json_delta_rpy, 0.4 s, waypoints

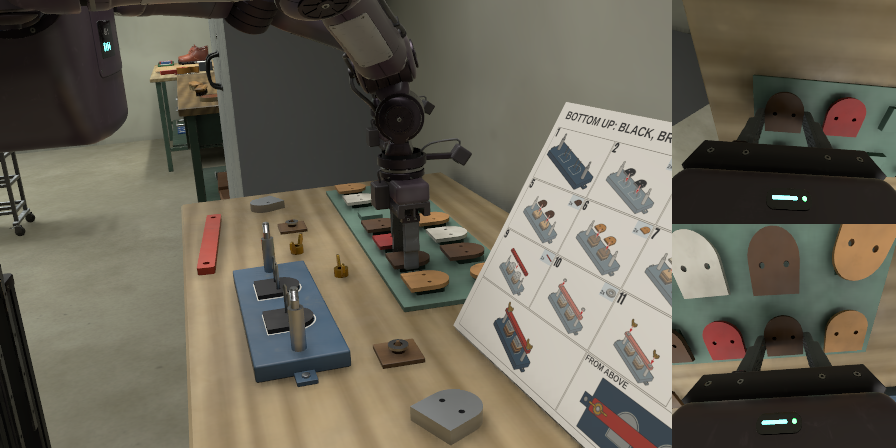R 502 74 31, 0 0 -100, 3 -100 0, 53. L 584 507 30, 0 0 -100, 2 -100 0, 54. Base. Camera 275 -854 398, 13 94 -31, 99 -16 -7

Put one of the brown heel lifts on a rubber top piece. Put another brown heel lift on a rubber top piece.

{"right": {"position": {"x": 0.1, "y": -0.4, "z": -0.7}, "rotation": {"roll": -0.1, "pitch": -0.4, "yaw": 0.0}, "grip": 0.39}, "left": {"position": {"x": 0.8, "y": 0.0, "z": -0.5}, "rotation": {"roll": -0.2, "pitch": 0.1, "yaw": 0.0}, "grip": 0.39}, "base": {"forward": -0.2, "left": 0.1, "turn_left": 0.0}}
